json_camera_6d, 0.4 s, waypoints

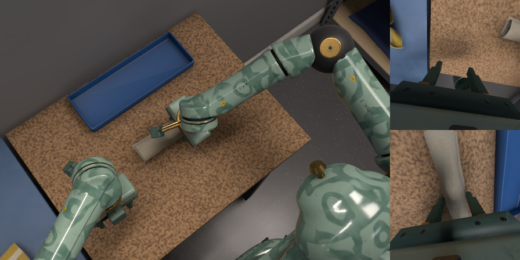R -36 -8 1182, -21 13 97, -57 -82 -1, 52. L -172 176 997, -1 40 91, 79 -56 25, 61. Base. Camera 1138, 6 -35 -94
{"right": {"position": [-0.036, -0.008, 1.182], "rotation": [-0.794, 0.556, -0.245, -0.570, -0.821, -0.013], "gripper": 0.052}, "left": {"position": [-0.172, 0.176, 0.997], "rotation": [-0.611, -0.727, 0.314, 0.792, -0.556, 0.254], "gripper": 0.061}, "base": [0.000, 0.000, 0.000]}

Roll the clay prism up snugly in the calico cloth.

{"right": {"position": [-0.035, -0.004, 1.183], "rotation": [-0.798, 0.549, -0.249, -0.521, -0.836, -0.175], "gripper": 0.030}, "left": {"position": [-0.172, 0.176, 0.996], "rotation": [-0.610, -0.721, 0.328, 0.792, -0.553, 0.259], "gripper": 0.061}, "base": [0.000, 0.000, 0.000]}
